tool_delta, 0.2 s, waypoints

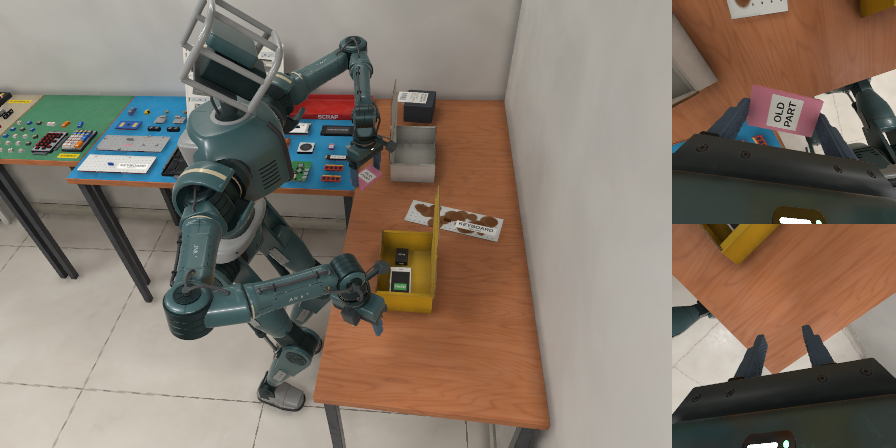R -7 957 646, 16 98 8, 83 -9 -56, 50. L 14 961 1191, -1 100 2, -68 0 -73, 89. Base. Camera 1099, -6 70 71, 100 8 0

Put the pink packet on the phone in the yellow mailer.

R500500499500500500500 L546531500500504489498 B500500500
